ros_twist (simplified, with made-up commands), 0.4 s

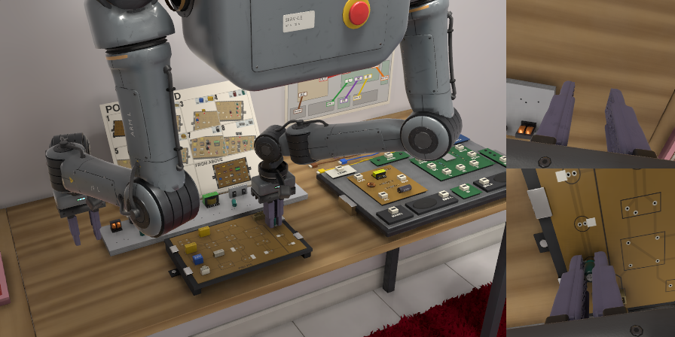R 267 -109 32, 0 0 -100, 1 100 0, 11. L 330 320 93, 1 0 -100, 0 100 0, 34. Base. Camera -787 451 840, 79 -38 -49, -45 -89 -2

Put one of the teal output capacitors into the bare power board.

right_twist: {linear: {x: -0.001, y: 0.003, z: -0.010}, angular: {x: 0.00, y: 0.00, z: 0.00}}
right_gripper: {position: 0.000}
left_twist: {linear: {x: 0.000, y: 0.000, z: 0.000}, angular: {x: 0.00, y: 0.00, z: 0.00}}
left_gripper: {position: 0.034}
cmd_vel: {linear: {x: 0.000, y: 0.000}, angular: {z: 0.000}}
